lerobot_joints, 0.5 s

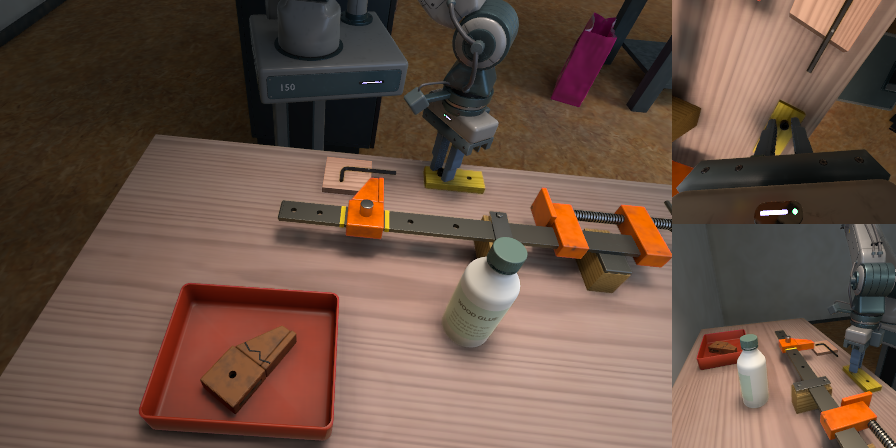R joints 19 45 52 103 -44 54 -55, 548 150 30, 1 0 -100, -96 -28 -1, 21. Torso joints 467. Camera 1030 -160 475, -65 18 -74, 20 98 5
{"j1.pos": 19.4, "j2.pos": 44.9, "j3.pos": 51.5, "j4.pos": 103.2, "j5.pos": -43.5, "j6.pos": 53.7, "j7.pos": -54.7, "grip.pos": 19, "t1.pos": 467.1}

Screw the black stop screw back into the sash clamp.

{"j1.pos": 19.7, "j2.pos": 44.4, "j3.pos": 52.1, "j4.pos": 102.7, "j5.pos": -42.7, "j6.pos": 54.8, "j7.pos": -55.3, "grip.pos": 8, "t1.pos": 467.2}
